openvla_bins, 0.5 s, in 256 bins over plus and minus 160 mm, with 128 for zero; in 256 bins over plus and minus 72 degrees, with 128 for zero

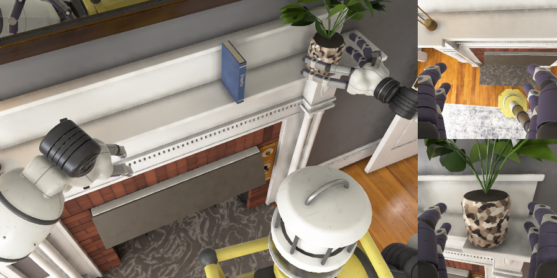R 461 -318 1379, -54 -60 59, 84 -44 32, 202, tips 29 -117 235, 29 117 235, -29 117 235, -29 -117 235. L -347 104 1018, -24 25 94, 90 -30 31, 202, tips 29 116 235, 29 -117 234, -29 -117 234, -29 117 234. Camera 2287, -2 -61 -79

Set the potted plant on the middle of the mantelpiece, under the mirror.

120 119 137 128 128 128 255 128 128 128 128 128 128 128 128 128 128 128 128 128 128 128 128 128 128 255 128 128 128 128 128 128 128 128 128 128 128 128
